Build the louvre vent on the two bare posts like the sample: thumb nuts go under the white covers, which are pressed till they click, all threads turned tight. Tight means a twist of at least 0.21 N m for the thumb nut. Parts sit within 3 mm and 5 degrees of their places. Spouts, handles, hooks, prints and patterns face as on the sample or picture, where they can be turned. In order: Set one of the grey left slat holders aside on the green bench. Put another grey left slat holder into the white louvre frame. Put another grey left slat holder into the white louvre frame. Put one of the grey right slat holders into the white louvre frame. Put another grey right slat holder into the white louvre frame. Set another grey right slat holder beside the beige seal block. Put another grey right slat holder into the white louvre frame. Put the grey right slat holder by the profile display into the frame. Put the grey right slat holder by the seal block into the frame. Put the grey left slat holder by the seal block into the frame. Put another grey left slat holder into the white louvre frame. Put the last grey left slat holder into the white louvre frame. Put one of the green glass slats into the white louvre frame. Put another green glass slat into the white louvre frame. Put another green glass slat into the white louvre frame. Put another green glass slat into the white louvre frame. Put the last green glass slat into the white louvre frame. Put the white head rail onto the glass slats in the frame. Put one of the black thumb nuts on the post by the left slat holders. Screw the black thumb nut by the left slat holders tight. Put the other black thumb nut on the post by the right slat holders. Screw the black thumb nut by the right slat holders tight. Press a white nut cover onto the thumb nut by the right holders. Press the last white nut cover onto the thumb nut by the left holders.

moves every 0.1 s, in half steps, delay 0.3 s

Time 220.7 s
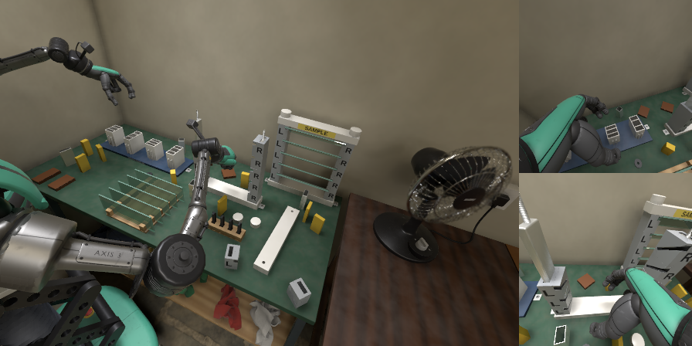C538 R473640433471589535576499565070t515505624i524589625m506589625r490540566l478539560e467613316 L378605480541590485466500406065t515494624i524414625m506413625r490459566l478461559e273588433

R525520423500538500500
R525516423499538502500
R525514423499538502500
R529512423500536500500e498482448
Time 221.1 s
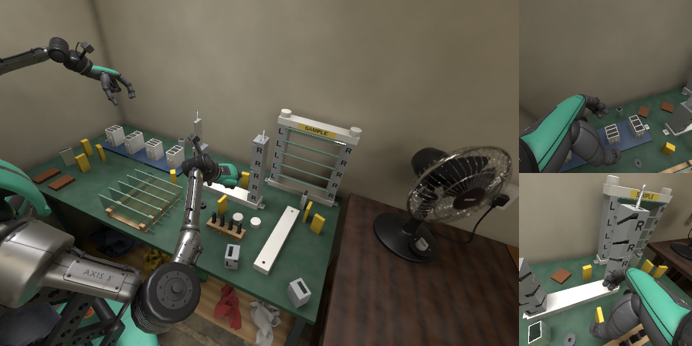C538 R479646417482589543591499541070t515505624i524589625m506589625r490540566l478539560e467614302 L378605480541590485466500406065t515494624i524414625m506413625r490459566l478461559e273588433

R532512426500536500500e499478454
R534512427499538502500
R537512429497538501500
R541512431498538499500
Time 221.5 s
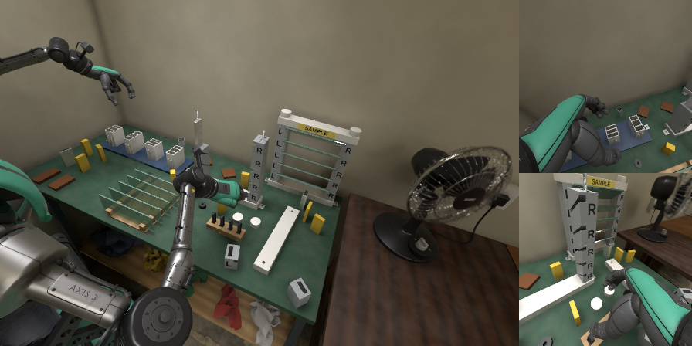C538 R486649400494588547599500514070t515505624i524589625m506589625r490540566l478539560e467612290 L378605480541590485466500406065t515494624i524414625m506413625r490459566l478461559e273588433

R544512433500538500500
R549510434500538500500
R550510435498538499500
R551510438500538500500
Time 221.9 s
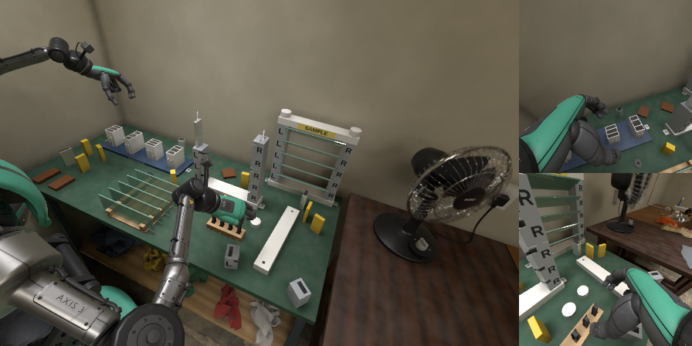C538 R494651385507589546599500485070t515505624i524589625m506589625r490540566l478539560e466608282 L378605480541590485466500406065t515494624i524414625m506413625r490459566l478461559e273588433

R551510438500538500500e501484488
R551510438500540500500
R552510436498540499500
R549510437498538499500
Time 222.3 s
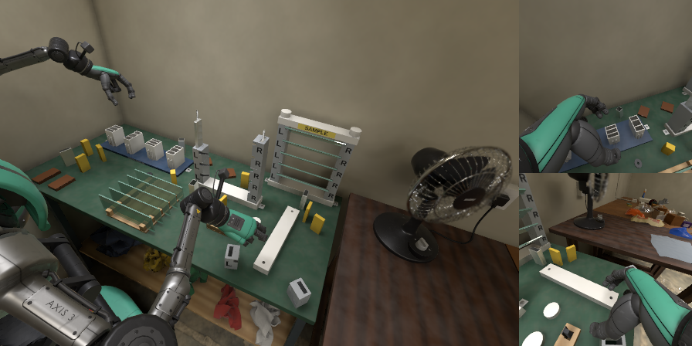C538 R505654371519588543591500458070t515505624i524589625m506589625r490540566l478539560e465605277 L378605480541590485466500406065t515494624i524414625m506413625r490459566l478461559e273588433

R551508438500538500500
R551508438500538500500
R551510438500538500500
R552510436498538499500
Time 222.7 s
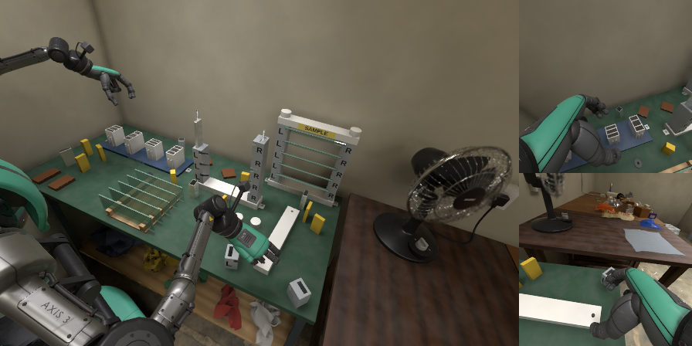C538 R517656357531588535575500434070t515505624i524589625m506589625r490540566l478539560e465603275 L378605480541590485466500406065t515494624i524414625m506413625r490459566l478461559e273588433

R551508440498536499500
R542506451500530500500e503502509
R529506464500524500500e504500508
R516504479
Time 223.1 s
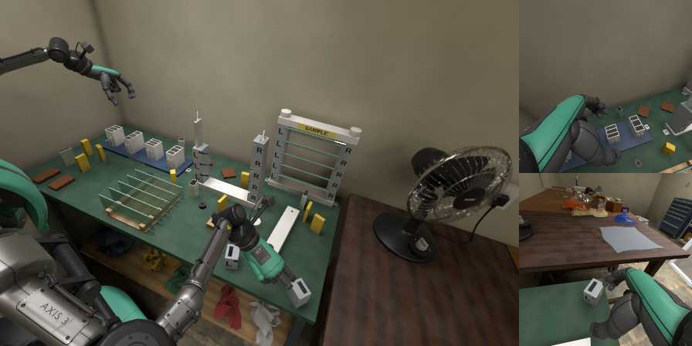C538 R528658343540588525554500416070t515505624i524589625m506589625r490540566l478539560e465603274 L378605480541590485466500406065t515494624i524414625m506413625r490459566l478461559e273588433

hold
hold
hold
R512524501t500501500
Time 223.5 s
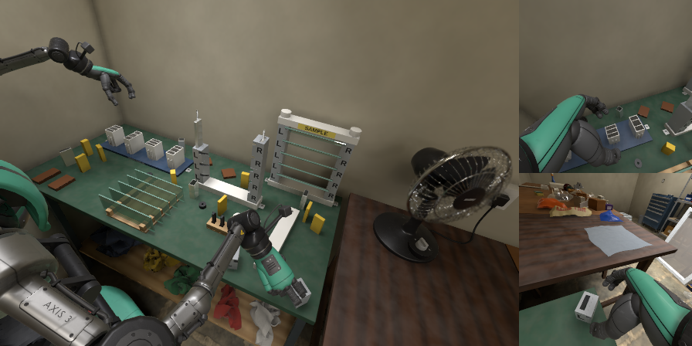C538 R534659337542588520542500409070t515505624i524589625m506589625r490540566l478539560e466604276 L378605480541590485466500406065t515494624i524414625m506413625r490459566l478461559e273588433

R526548500t500506500i500497500m500497500r500500499l501500499
R529556503502498501500t500501500i500498500m500498500r500500501l501500500
R526550505t500507500i500496500m500496500r500500499l500500499
R522546507t500498500i500501500m500501500r500500501l500500501
R519538508i500501500m500501500
